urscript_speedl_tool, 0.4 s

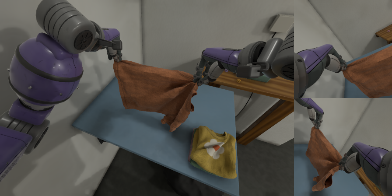R 155 253 304, -19 96 19, -27 -24 93, 0, tips 14 37 124, 21 48 125, 6 49 125, -13 47 122. L -102 241 404, 4 95 30, -14 30 -94, 0, tips 14 -44 124, 21 -49 125, 4 -51 126, -13 -47 122. Base. Head 8 48. Camera 546, 0 74 67, 100 0 0

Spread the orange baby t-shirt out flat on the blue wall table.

speedl(in_tool([0.022, -0.031, -0.007, 0.14, 0.03, -0.21]), a=5) # right
rq_move(255) # right
set_thumb([0.000, 0.000, 0.000]) # right
set_index([0.000, 0.000, 0.000]) # right
set_middle([0.000, 0.000, 0.000]) # right
set_ring([0.000, 0.000, 0.000]) # right
speedl(in_tool([-0.007, 0.047, 0.007, -0.10, 0.00, -0.02]), a=5) # left
rq_move(255) # left
set_thumb([0.000, 0.000, 0.000]) # left
set_index([0.000, 0.000, 0.000]) # left
set_middle([0.000, 0.000, 0.000]) # left
set_ring([0.000, 0.000, 0.000]) # left
set_base([0.000, 0.000, 0.000])
set_head([0.00, 0.00])
